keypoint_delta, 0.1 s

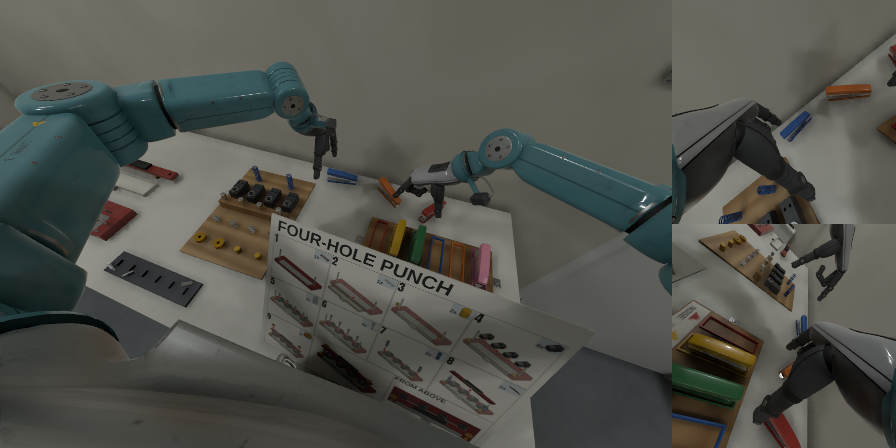R 208 435 387, 1 100 0, -82 0 57, 72, tips 15 -12 123, 15 105 124, 7 44 74. L -26 385 488, 5 99 -16, -37 -13 -92, 72, tips 15 13 123, 15 -106 123, 6 -44 74. Base. Camera 533, 0 80 60, 100 0 0

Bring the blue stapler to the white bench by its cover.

R501500499495500503503500498t500500500i500500500m500500500 L501499499498500497501501505t500500500i500500500m499500499 B507515481
